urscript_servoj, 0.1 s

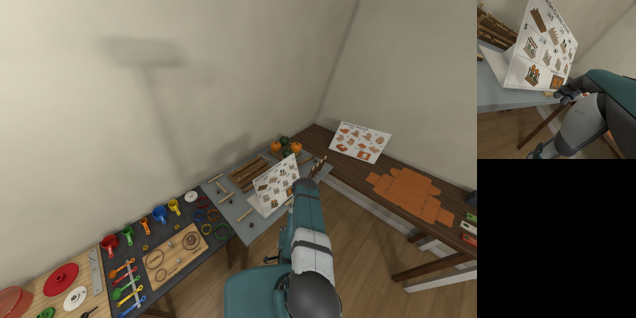R joints 21 90 134 -107 1, 356 -97 101, 41 -14 -90, 84 -34 43, 87, tips 15 -5 124, 24 97 126, 6 97 125. Torso joints 936. Base. Camera 23 166 1033, 73 -6 -68, -8 -100 0
servoj([0.3680, 1.5743, 2.3370, -1.8628, 0.0195])
rq_move(25)
set_thumb([0.015, -0.005, 0.124])
set_index([0.024, 0.097, 0.126])
set_middle([0.006, 0.097, 0.125])
set_torso([0.936])
set_base([0.000, 0.000, 0.0000])

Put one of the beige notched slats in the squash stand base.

servoj([0.2357, 1.4787, 2.3136, -1.6736, -0.0170])
rq_move(82)
set_thumb([0.015, 0.007, 0.124])
set_index([0.024, 0.086, 0.126])
set_middle([0.006, 0.085, 0.125])
